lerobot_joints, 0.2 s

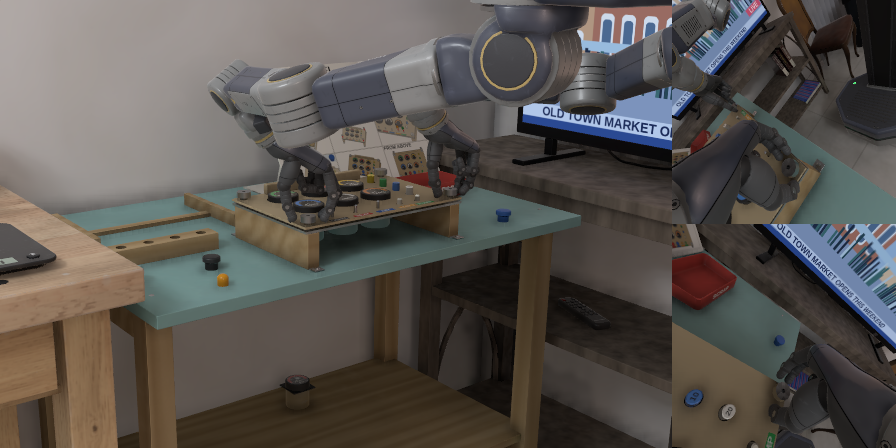R joints 6 72 -77 51 41 -115 131, 579 -158 89, 0 0 -100, -8 -100 0, 36, tips 15 22 124, 24 72 126, 7 73 125, -10 40 66, -22 39 59. L joints 21 76 -76 34 107 -94 -103, 578 159 91, 0 0 -100, 40 92 0, 36, tips 15 -21 124, 23 -72 125, 6 -72 125, -10 -40 66, -22 -40 58. Torso joints 573. Base. Camera -641 1024 500, 77 -58 -27, -60 -80 1
{"right_j1.pos": 6.4, "right_j2.pos": 72.2, "right_j3.pos": -76.6, "right_j4.pos": 50.9, "right_j5.pos": 40.9, "right_j6.pos": -114.9, "right_j7.pos": 131.2, "right_grip.pos": 37, "right_thumb_x.pos": 14.7, "right_thumb_y.pos": 21.6, "right_thumb_z.pos": 124.4, "right_index_x.pos": 23.7, "right_index_y.pos": 72.2, "right_index_z.pos": 125.8, "right_middle_x.pos": 6.6, "right_middle_y.pos": 72.6, "right_middle_z.pos": 125.4, "right_ring_x.pos": -10.2, "right_ring_y.pos": 40.5, "right_ring_z.pos": 66.3, "right_little_x.pos": -21.8, "right_little_y.pos": 38.8, "right_little_z.pos": 59.3, "left_j1.pos": 21.4, "left_j2.pos": 76.1, "left_j3.pos": -76.3, "left_j4.pos": 33.7, "left_j5.pos": 107.2, "left_j6.pos": -93.7, "left_j7.pos": -102.7, "left_grip.pos": 38, "left_thumb_x.pos": 14.8, "left_thumb_y.pos": -21.0, "left_thumb_z.pos": 124.0, "left_index_x.pos": 23.4, "left_index_y.pos": -72.0, "left_index_z.pos": 125.1, "left_middle_x.pos": 6.1, "left_middle_y.pos": -72.1, "left_middle_z.pos": 125.0, "left_ring_x.pos": -10.1, "left_ring_y.pos": -39.9, "left_ring_z.pos": 65.8, "left_little_x.pos": -21.7, "left_little_y.pos": -39.5, "left_little_z.pos": 58.1, "t1.pos": 572.6, "forward.pos": 0.0, "left.pos": 0.0, "turn_left.pos": 0.0}

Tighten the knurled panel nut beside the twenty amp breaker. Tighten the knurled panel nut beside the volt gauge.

{"right_j1.pos": 6.6, "right_j2.pos": 72.4, "right_j3.pos": -76.5, "right_j4.pos": 51.4, "right_j5.pos": 41.1, "right_j6.pos": -115.3, "right_j7.pos": 131.3, "right_grip.pos": 37, "right_thumb_x.pos": 14.2, "right_thumb_y.pos": 20.9, "right_thumb_z.pos": 124.6, "right_index_x.pos": 23.6, "right_index_y.pos": 72.1, "right_index_z.pos": 125.8, "right_middle_x.pos": 6.6, "right_middle_y.pos": 73.0, "right_middle_z.pos": 125.2, "right_ring_x.pos": -10.2, "right_ring_y.pos": 40.5, "right_ring_z.pos": 66.3, "right_little_x.pos": -21.5, "right_little_y.pos": 38.7, "right_little_z.pos": 59.4, "left_j1.pos": 21.5, "left_j2.pos": 76.3, "left_j3.pos": -76.2, "left_j4.pos": 33.8, "left_j5.pos": 107.2, "left_j6.pos": -93.9, "left_j7.pos": -102.5, "left_grip.pos": 38, "left_thumb_x.pos": 15.0, "left_thumb_y.pos": -20.7, "left_thumb_z.pos": 123.6, "left_index_x.pos": 23.2, "left_index_y.pos": -71.9, "left_index_z.pos": 125.1, "left_middle_x.pos": 5.5, "left_middle_y.pos": -72.5, "left_middle_z.pos": 124.6, "left_ring_x.pos": -10.1, "left_ring_y.pos": -39.9, "left_ring_z.pos": 66.2, "left_little_x.pos": -21.7, "left_little_y.pos": -39.5, "left_little_z.pos": 59.5, "t1.pos": 572.7, "forward.pos": 0.0, "left.pos": 0.0, "turn_left.pos": 0.0}
